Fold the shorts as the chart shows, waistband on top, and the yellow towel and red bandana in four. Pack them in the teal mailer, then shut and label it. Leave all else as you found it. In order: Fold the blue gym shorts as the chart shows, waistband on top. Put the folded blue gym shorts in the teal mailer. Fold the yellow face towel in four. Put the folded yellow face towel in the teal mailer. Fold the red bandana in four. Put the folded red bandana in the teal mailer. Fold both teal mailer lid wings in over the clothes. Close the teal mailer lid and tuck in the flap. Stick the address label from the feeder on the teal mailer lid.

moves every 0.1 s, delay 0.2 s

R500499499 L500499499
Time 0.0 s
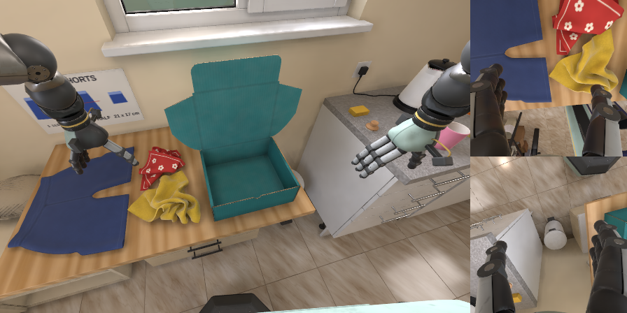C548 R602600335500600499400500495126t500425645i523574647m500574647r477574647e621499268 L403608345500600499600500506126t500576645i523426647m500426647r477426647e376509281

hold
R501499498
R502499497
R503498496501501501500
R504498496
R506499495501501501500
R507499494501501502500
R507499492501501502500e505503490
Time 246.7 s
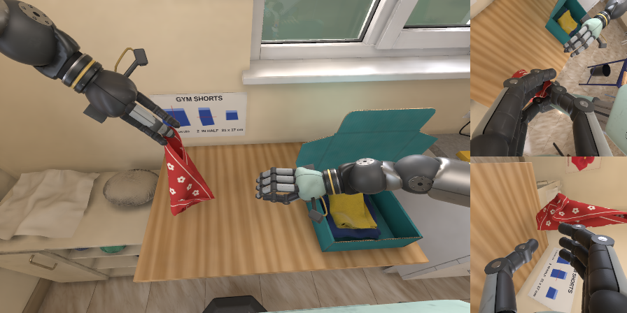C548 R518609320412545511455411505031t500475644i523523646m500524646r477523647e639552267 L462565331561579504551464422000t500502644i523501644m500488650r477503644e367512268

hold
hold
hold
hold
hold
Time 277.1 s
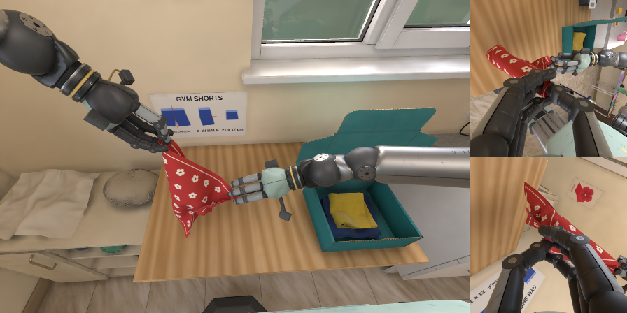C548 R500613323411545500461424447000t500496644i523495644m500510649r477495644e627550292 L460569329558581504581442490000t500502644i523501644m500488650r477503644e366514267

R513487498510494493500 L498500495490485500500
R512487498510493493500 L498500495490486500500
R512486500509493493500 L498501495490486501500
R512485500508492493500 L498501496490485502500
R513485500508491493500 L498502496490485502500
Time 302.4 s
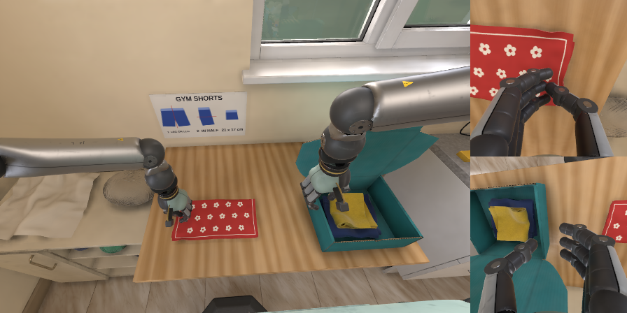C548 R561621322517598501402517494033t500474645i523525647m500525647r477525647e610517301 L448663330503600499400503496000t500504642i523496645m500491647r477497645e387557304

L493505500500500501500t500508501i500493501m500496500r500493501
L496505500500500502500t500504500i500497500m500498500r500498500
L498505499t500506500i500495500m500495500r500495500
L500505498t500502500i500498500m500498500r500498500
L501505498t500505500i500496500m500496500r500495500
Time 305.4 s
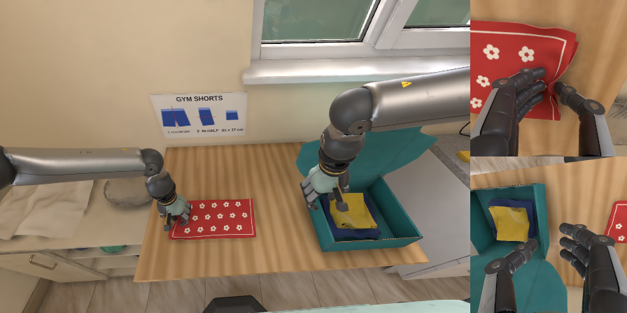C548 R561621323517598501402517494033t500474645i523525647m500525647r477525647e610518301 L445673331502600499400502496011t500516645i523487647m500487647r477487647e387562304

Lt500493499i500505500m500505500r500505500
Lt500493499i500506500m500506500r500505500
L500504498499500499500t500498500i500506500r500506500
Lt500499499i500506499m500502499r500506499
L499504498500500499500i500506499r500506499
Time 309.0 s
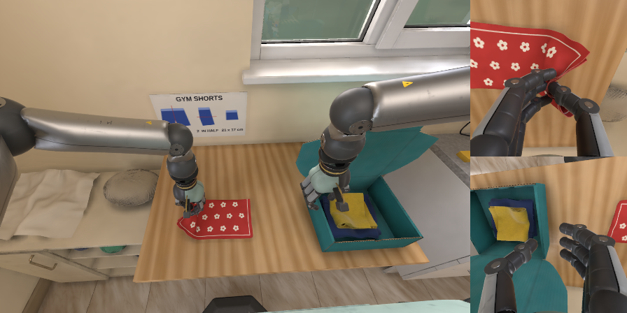C548 R561621322518598501402518494033t500474645i523525647m500525647r477525647e610517301 L463651332494600499400494496000t500508644i523502645m500491648r477500644e402548313

L534493501500500506500e552488511
L533499501500500506500e554490507
L532506499500500506500e557496504
L531508500500500506500
L529512500500500506500
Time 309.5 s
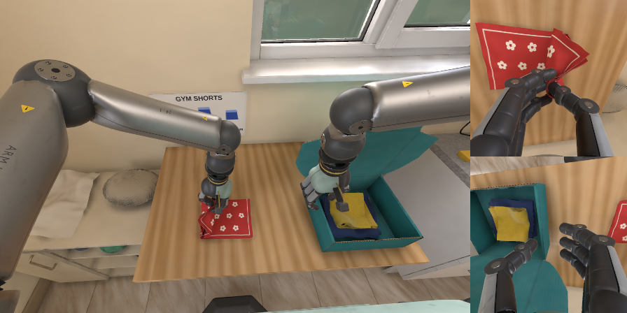C548 R561621322517598500402517494033t500474645i523525647m500525647r477525647e610517301 L481647332483598498402483496000t500508644i523502645m500491648r477500644e430537320

L526515500500500507500
L525517500500501507500
L522518499500501506500
L519519499500500506500
L511512499
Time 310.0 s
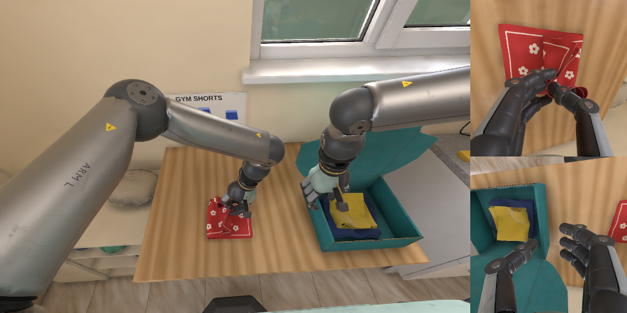C548 R561621322517598501402517495033t500474645i523525647m500525647r477525647e609517301 L497656333470595498405470497000t500508644i523502645m500491648r477500644e457544319

hold
L498499499
hold
hold
hold
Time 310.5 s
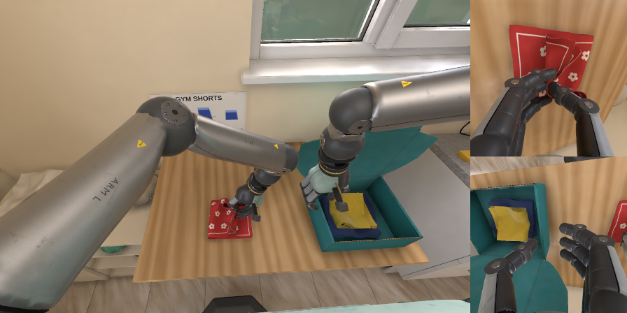C548 R561621322517598501402517494033t500474645i523525647m500525647r477525647e609517301 L501660333466594497406466497000t500508644i523502645m500491648r477500644e468550316

hold
hold
R512496496500500502500 L503505498
R525494494500500504500 L507510497
R532494493500500505500e535510465 L511511496500500499500
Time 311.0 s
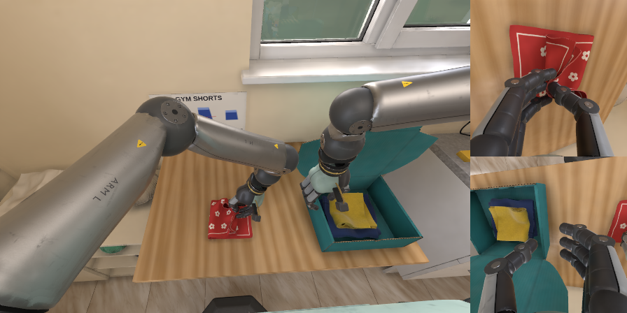C548 R561621322517599500402517494033t500474645i523525647m500525647r477525647e609517301 L501660333466594497406466497000t500508644i523502645m500491648r477500644e468550316

R532493493500500504500 L511510497
R530493493500500504500 L508510498501500499500
R527493494500500504500 L506510499501500498500e504513497
R515495496 L507509499e501518496
R504498498 L506508499500500499500e504521496
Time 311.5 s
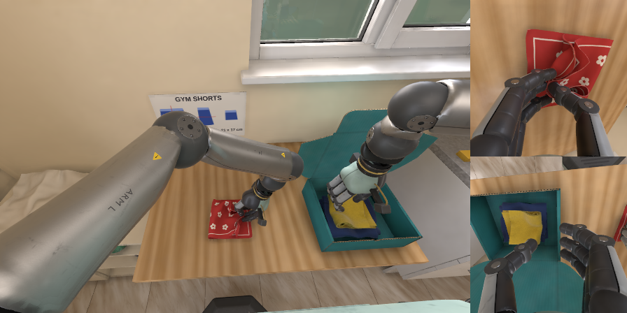C548 R578618319508600500400508494033t500474645i523525647m500525647r477525647e627524282 L506667332467595498406467497000t500508644i523502645m500491648r477500644e473555314

L502505499500500499500
hold
hold
hold
hold
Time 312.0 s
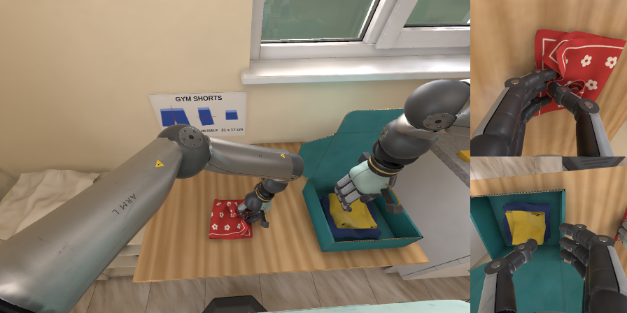C548 R581617318507600500400507494033t500474645i523525647m500525647r477525647e631527276 L509670332469595498405469497000t500508644i523502645m500491648r477500644e473562313

hold
R498499499
L498499499
hold
hold
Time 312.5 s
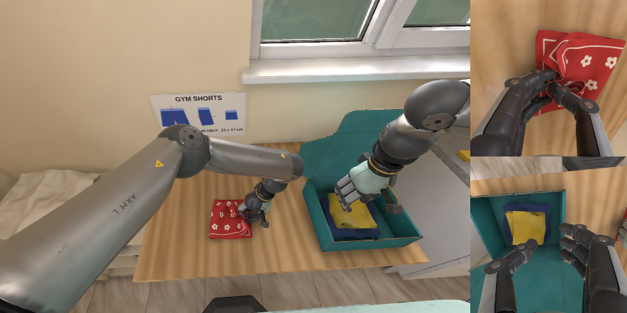C548 R581617318507600500400507494033t500474645i523525647m500525647r477525647e631527276 L509670332469595498405469497000t500508644i523502645m500491648r477500644e473562313

hold
L500498499500500498500t500493497i500499500m500509497r500499501
L502498499500500497500t500496499i500496501m500506498r500496502
L502499499500500496500t500503500i500489502m500499498r500490502
L503500499500500496500t500502501i500491502m500501499r500493502
L503499499500500496500t500506501i500490501m500498498r500492501
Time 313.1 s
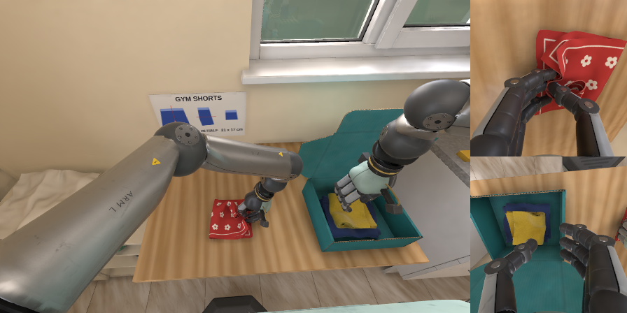C548 R581617318507600500400507494033t500474645i523525647m500525647r477525647e631527276 L509669332471596498404471497000t500508644i523501645m500491648r477499645e471561314

L503499499500500496500t500504501i500496501m500500499r500497501
L503499499501500496500t500506500i500494500m500496499r500494500
L503499499501500495500t500501500i500498500m500499500r500498500
L503499499500500494500t500504500i500495500m500496501r500495500
L503498499500500494500t500501500i500498500m500498501r500498500
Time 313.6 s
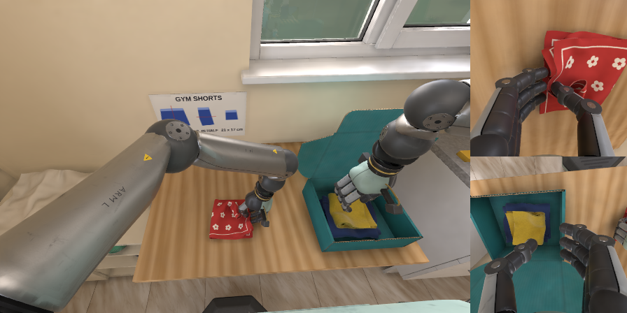C548 R581617318507600500400507494033t500474645i523525647m500525647r477525647e631527276 L512669332478598498402478497006t500513645i523490647m500489646r477490647e467561315

L503498499500500495500t500505500i500495500m500495500r500495500
L503498499500500495500t500507500i500493500m500493500r500493500
R499499499 L502499499t500509500i500491500m500491500r500491500
hold
hold
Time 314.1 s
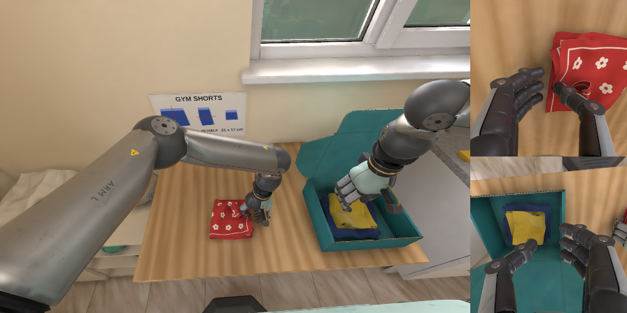C548 R581617318507600500400507494033t500474645i523525647m500525647r477525647e631527276 L514669332488599498401488497016t500518645i523484646m500484646r477484647e461560317

hold
hold
L499500504501500496500
L500501510501500492500
L498501515501500490500
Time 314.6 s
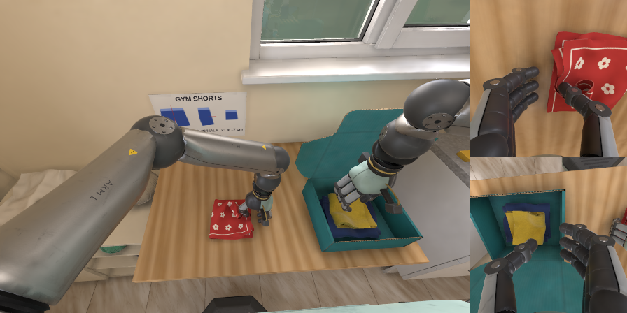C548 R581617319507600500400507494033t500474645i523525647m500525647r477525647e631527277 L515669333490599498401490497030t500524645i523477647m500477647r477477647e461560317

L497500517500500490500
L497499517500500492500
L499499517501500493500
L501499516501500495500
L502500516500500497500
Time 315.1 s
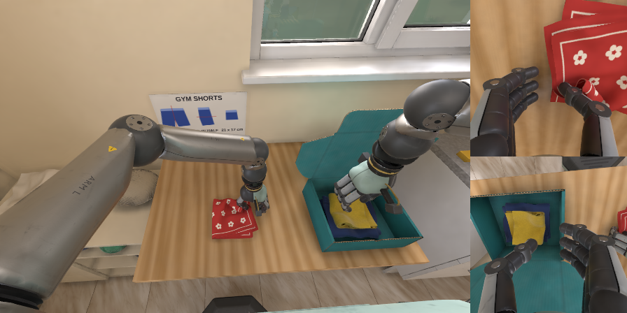C548 R581617318507600500400507494033t500474645i523525647m500525647r477525647e632527276 L515670341506600499400506497030t500525645i523477647m500477647r477477647e450561319

L506500513500500498500
L508499511
L510498508
L510496505
L507486501
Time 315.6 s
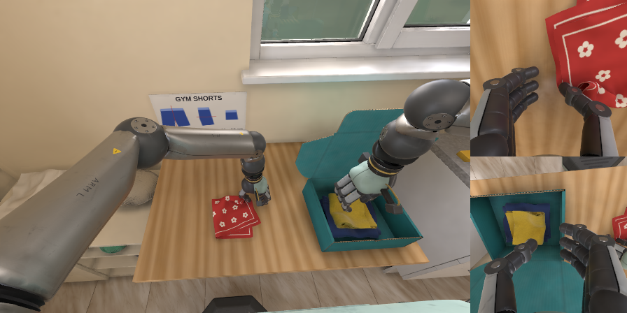C548 R581617318507600500400507494033t500474645i523525647m500525647r477525647e631527276 L518670350510599499401510496030t500525645i523477647m500477647r477477647e452563319

L500475497e498481503
L490465492500500502500e490475505
L481458488500500504500e484472506
L475458483500500506500e482469503
L472462482499500508500e485472502
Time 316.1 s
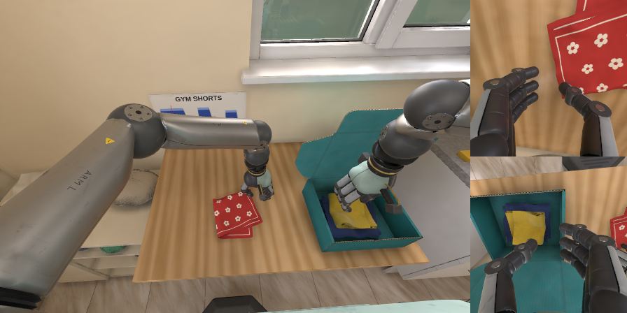C548 R581617318507600500400507494033t500474645i523525647m500525647r477525647e631527276 L518658349508600499400508497030t500525645i523477647m500477647r477477647e452556320

L481477487499500506500
hold
hold
hold
hold
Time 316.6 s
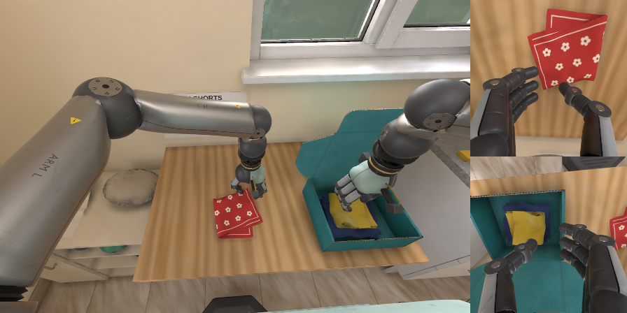C548 R581617319507600500400507494033t500474645i523525647m500525647r477525647e632527277 L509645343500600499400500496030t500525645i523477647m500477647r477477647e445544321

hold
hold
L499499498
hold
hold
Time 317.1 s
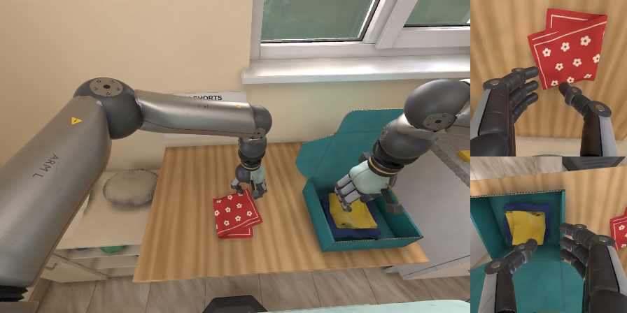C548 R581617318507600500400507494033t500474645i523525647m500525647r477525647e631527276 L509645343500600499400500496030t500525645i523477647m500477647r477477647e445544321

L499506496500496502500t500501500i500499500m500499500r500498500
L499514493499493504500
L500517492499492504500t500505500i500495500m500495500r500495500
L500517493499492504500t500501500i500499500m500499500r500499500e517507499
L500516493499492505500t500504500i500496500m500496500r500497500
L499516493500492505500t500501500i500499500m500499500r500499500
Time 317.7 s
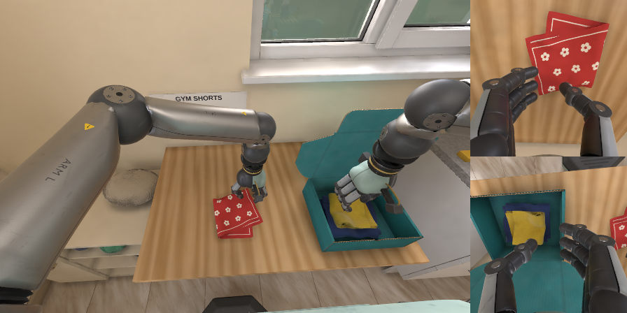C548 R581617319507600500400507494033t500474645i523525647m500525647r477525647e631527276 L509650341495600498401495488033t500526645i523475647m500476647r477475647e449548321

L499517492500492504500t500505500i500496500m500496500r500496500
L499516493499492504500t500501500i500499500m500499500r500499500
L499517492499492505500t500504500i500496500m500496500r500496500
L499517493499493504500t500506500i500494500m500494500r500494500
L500516495500496502500t500510500i500491500m500491500r500491500
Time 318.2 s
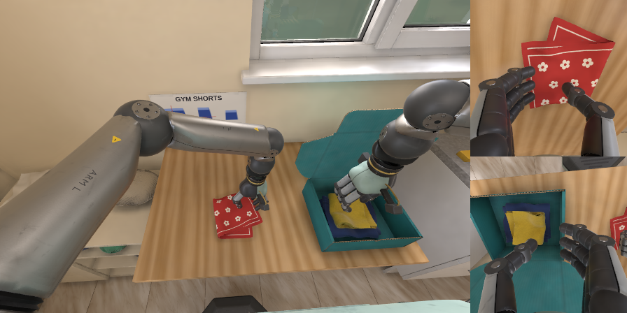C548 R581617318507600500400507494033t500474645i523525647m500525647r477525647e631527277 L509660338487599495405486473041t500530645i523471647m500472647r477471647e457554319

L499515497t500508500
L499513498
L499510499
L499507499500500500500
L499505499
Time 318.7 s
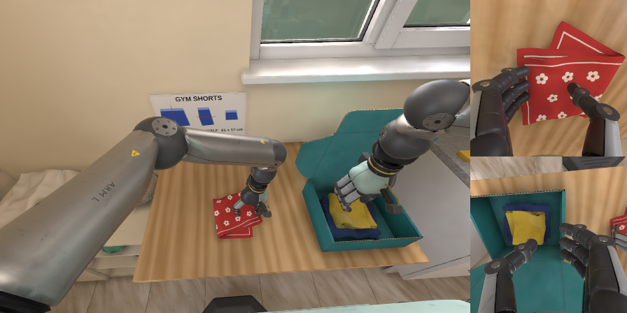C548 R581617319507600500400507494033t500474645i523525647m500525647r477525647e631527277 L509669336484598493407482467058t500538645i523463647m500463647r477463647e462561317

L498503497500501500500m500499500
L496502495500503500500i500499500m500498500r500498500
L496502493500504500500
L496502492499505501500i500499500m500498500r500498500
L495502491499505501500i500499500
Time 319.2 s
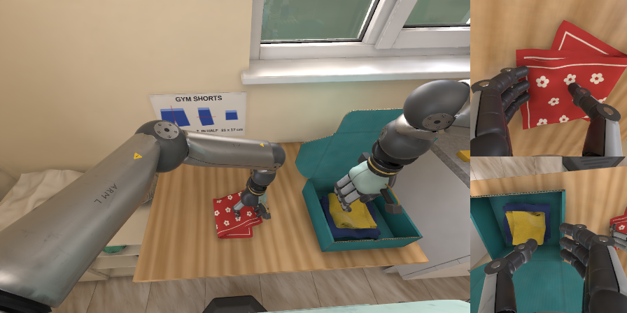C548 R581618319507600500400507494033t500474645i523525647m500525647r477525647e631527277 L509671336484599494407483469059t500539645i523463646m500463646r477463646e462562317

L495502490500506501500
L495502490499506501500r500499501
L494502491499506501500
L493502491499506501500r500499501
L494502491499506501500
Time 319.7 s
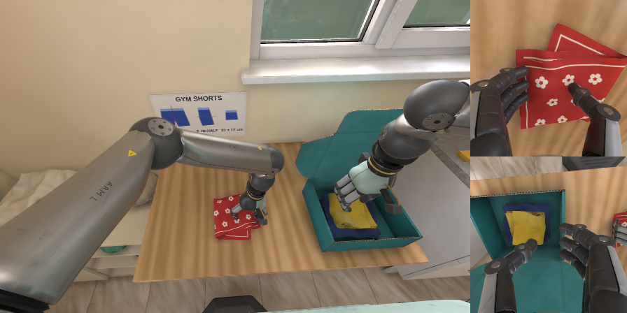C548 R581617319507600500400507494033t500474645i523525647m500525647r477525647e631527277 L508671332484599495404483478060t500539645i523462646m500462646r477462646e459561318

L495502493
Lm500500501
Li500500501
hold
L498501498
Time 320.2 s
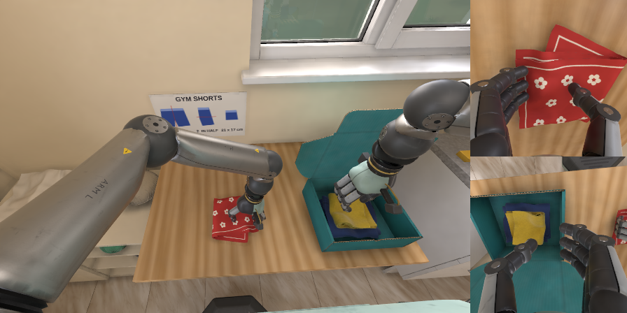C548 R581617319507600500400507494033t500474645i523525647m500525647r477525647e631527277 L506671330484599497403483485060t500539645i523462647m500461647r477462647e457561318

L498497498e504496499
L498493497t500502500i500498500m500498500r500498501e504494500
L499489495r500498500e501493500
L499488493500500499500m500499500r500499500
L499493488499496496500t500504500i500497500m500497500r500498500
L500498483497491492500t500502500i500499500m500499500r500499500
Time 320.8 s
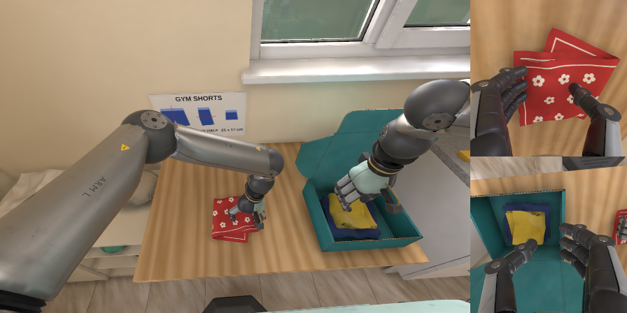C548 R581617319507600500400507494033t500474645i523525647m500525647r477525647e631527276 L506668329483598496403483485063t500540645i523460647m500460647r477460647e457558318

L501500479497490489500t500505500i500496500m500496500r500496500
L502501477497490489500t500502500i500498500m500499500r500499500
L501502481496489489500t500505500i500495500m500495500r500496500
L501503486496490490500
L500506492498494494500
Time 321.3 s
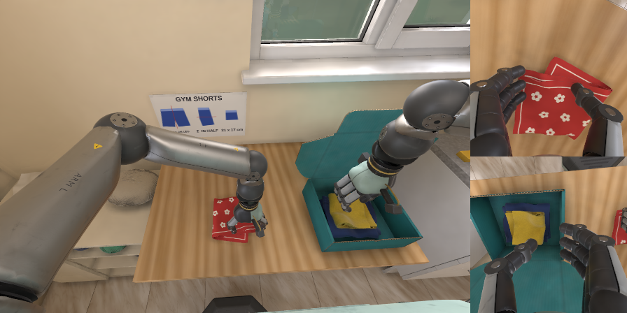C548 R581618319507600500400507494033t500474645i523525647m500525647r477525647e632527277 L508667319501599490405498470069t500544645i523457647m500457647r477457647e444561320

L499510496
L499510499
L500508499
L499504499
L499501499
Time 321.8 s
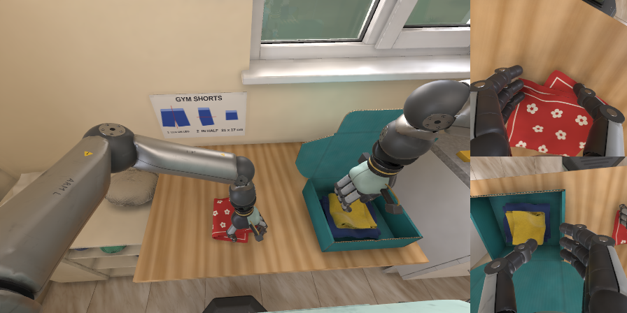C548 R581618319507600500400507494033t500474645i523525647m500525647r477525647e631527276 L508672316509599487407503462076t500547645i523454647m500454647r477455647e436566320

Lr500499500
hold
Lr500498499
L498501499500500499500t500500499
L498501499501500498500t500499500i500501500m500501500r500499500
L498501498501502498500t500497500r500502501
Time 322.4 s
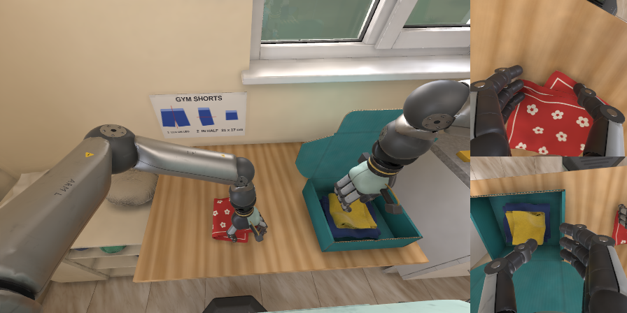C548 R581618319507600500400507494033t500474645i523525647m500525647r477525647e631527277 L508672316509599488407504463076t500548645i523454647m500454647r477455646e436567320

L498501498501503498500t500492500i500503499m500503499r500505500e500497501
L497501497500503499500t500488500i500506500m500506500r500508500
L498502497500504499500t500488500i500506500m500506500r500507500
L498502497501505499500t500488499i500507500m500507500r500507500
L498501497501505498500t500489499i500507500m500507500r500507500
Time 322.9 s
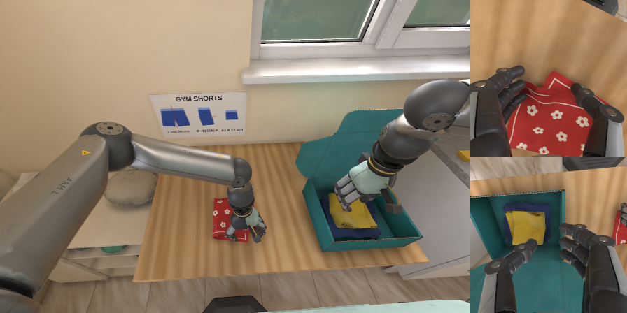C548 R581617319507600500400507494033t500474645i523525647m500525647r477525647e632527277 L507672316510599487406505466067t500542645i523458647m500458647r477459646e435566320

L498501496500505498500i500506499m500506499r500507499
L497501496500504499500t500495500
L497501497501505499500t500499501r500502500
L497501497501505499500t500502501r500500501
L497501497500505499500t500505501i500500501m500500501r500498501
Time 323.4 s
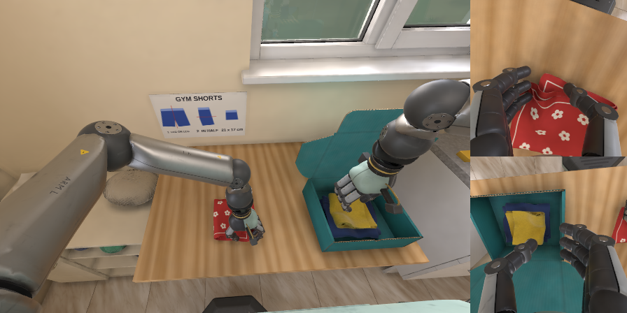C548 R581617319507600500400507494033t500474645i523525647m500525647r477525647e632527277 L506672314510599487404507474048t500531644i523466646m500466646r477467646e434565320

L497501497500505498500
L497501497t500507501
Lt500507501
Lt500507502
Lt500507502
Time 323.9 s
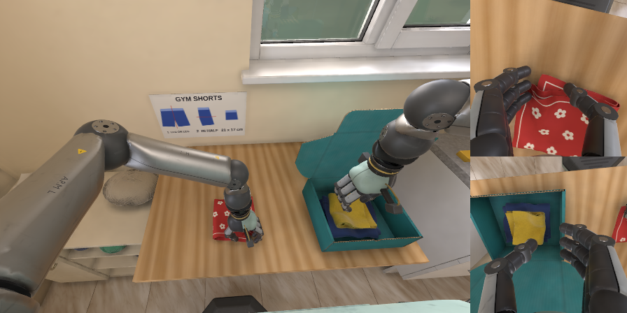C548 R581617319507600500400507494033t500474645i523525647m500525647r477525647e631527277 L506672313511598487402508481049t500532644i523466647m500466647r477466647e433565320

Lt500508502i500499500m500499500r500499500
L498502500500498500500t500510501i500497500m500497500r500497500
L499502501500496501500t500508501i500499500m500499500r500499500
L500503501500495501500t500512501i500496500m500496500r500496500
L501503501500495500500t500509501i500498500m500499500r500499500
L500502501500496500500t500511500i500495500m500495500r500495500
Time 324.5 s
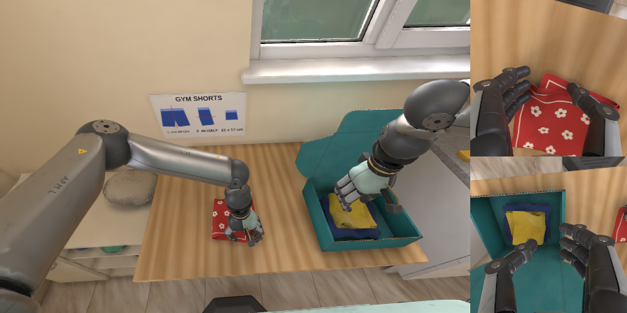C548 R581617319507600500400507494033t500474645i523525647m500525647r477525647e631527277 L506672314510599487403507478056t500538645i523464647m500464647r477464647e434565320

L499503501500496500500i500498500m500498500r500498500
L500503501500496500500t500511499i500495500m500495500r500494500
L500502500500497500500r500496500
L500502500501497500500t500511499i500494500m500494500r500493500
L500502501501497499500t500507500
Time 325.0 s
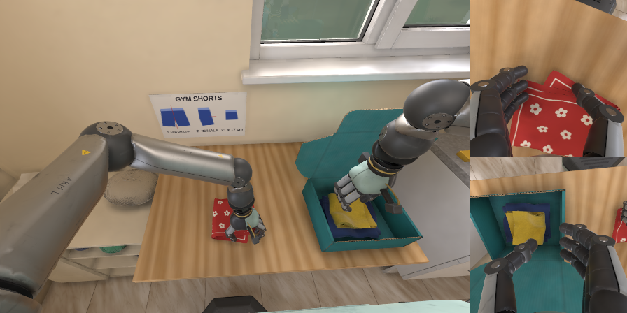C548 R581617319507600500400507494033t500474645i523525647m500525647r477525647e631527277 L507672315510599487405506470068t500546645i523460647m500461647r477461647e435565320

L501501501500497499500t500508500i500494500m500494500r500492500
L500501500500497500500t500505500i500497500m500497500
L500501500500497500500t500506500i500495500m500495500r500491500
L501501501500497500500t500503500i500497500m500497500
L501501501500497500500t500505500i500495500m500494500r500492499
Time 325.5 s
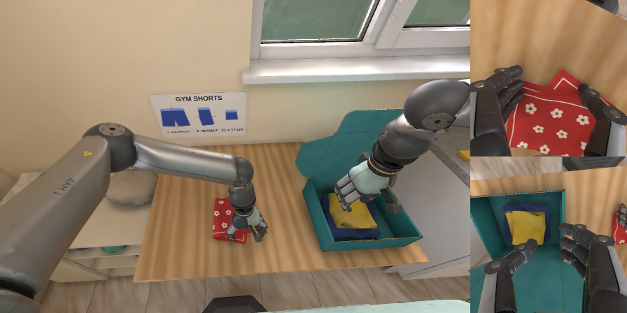C548 R581617319507600500400507494033t500474645i523525647m500525647r477525647e631527277 L508672316510599488406505465084t500555645i523453647m500453647r477452647e436566320

L501500501500497500500t500503500m500496500
L500497500t500501500
L499493500t500494500i500501500m500501500r500501500
L500489502t500490501i500504500m500504500r500506501
L502487504t500489501i500506500m500506500r500508501
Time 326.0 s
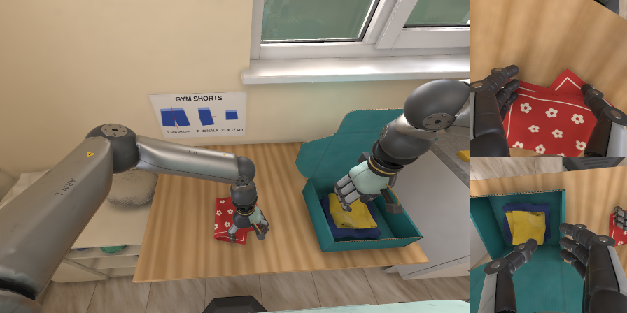C548 R581617319507600500400507494033t500474645i523525647m500525647r477525647e631527276 L509672317510599488408504461094t500560645i523448647m500448647r477443646e437567320

L503488507t500489500i500504499r500510500
L504489510501501500500t500491500i500505500m500505500r500511500
L504490513502506502500i500505500m500504500r500511500
L505490515504512505500t500495500i500505500m500506500r500505500
L505491517505514507500t500494500i500505500r500505500e532482500
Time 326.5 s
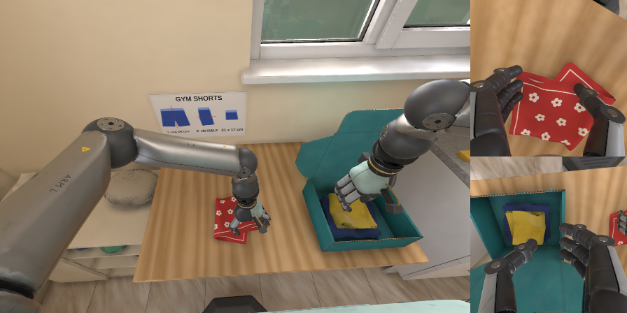C548 R581617319507600500400507494033t500474645i523525647m500525647r477525647e631527276 L511666321510599488408505461076t500547645i523454646m500454647r477454647e437563320

L505492521505515507500t500493500i500506500m500506500r500505500e535483499
L505493524505514506500t500496500m500505500r500505500e532487497
L505494524504513506500t500495500i500505500m500505500r500505500
L502496514503508504500t500495500i500505500m500505500r500504500
L500499503t500499500i500501500m500501500r500501500
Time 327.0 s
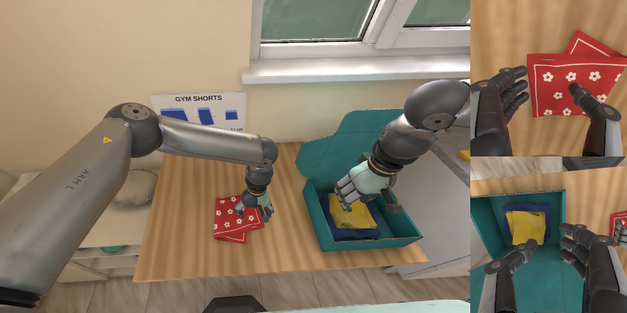C548 R581618319507600500400507494033t500474645i523525647m500525647r477525647e631527277 L514662332497600496401496486061t500539645i523461647m500461647r477463647e452555320

Lt500495499i500503499m500503499r500503499
Lt500498500i500502500m500502500r500501500
Re500506499 L499499500t500497500m500502500r500501500
L501501504500497499500t500499500r500501500
L503503508500494498500t500496500i500504500m500504500r500504500
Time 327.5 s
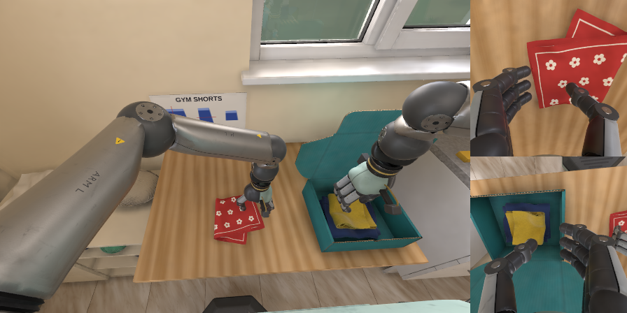C548 R581618318507600500400507494033t500474645i523525647m500525647r477525647e631527277 L515662336493600498401493493052t500535645i523466646m500466646r477467646e458554319

L504505509501492498500t500495500i500505500m500505500r500505500
L503507507501492498500t500495500i500505500m500505500
L501508506500492497500t500495500i500505500m500505500r500505500
L500509505500493497500t500495500i500505500m500505500r500505500
L499512504501495499500t500495500i500505500m500505500r500505500
